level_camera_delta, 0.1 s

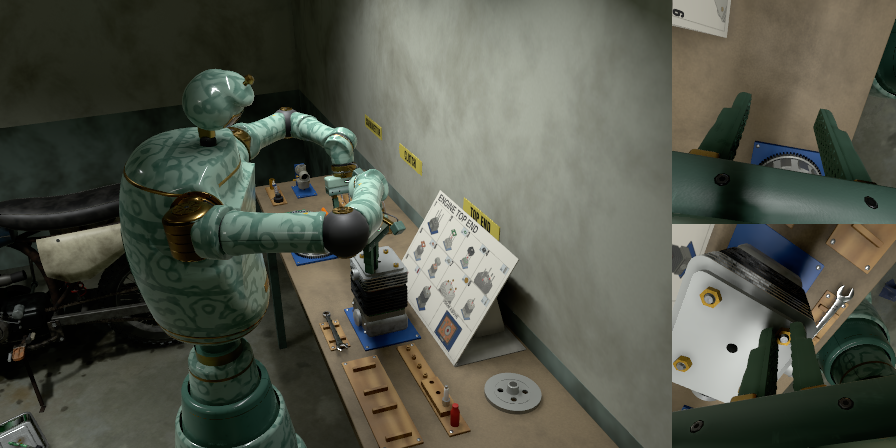R 41 770 1297, 0 100 1, -49 1 -87, 13. L -7 770 1581, 7 98 -20, -97 1 -26, 56. Base. Camera 976, -3 45 89, 100 6 0

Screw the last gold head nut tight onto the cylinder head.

R500500500500500500511 L500500500
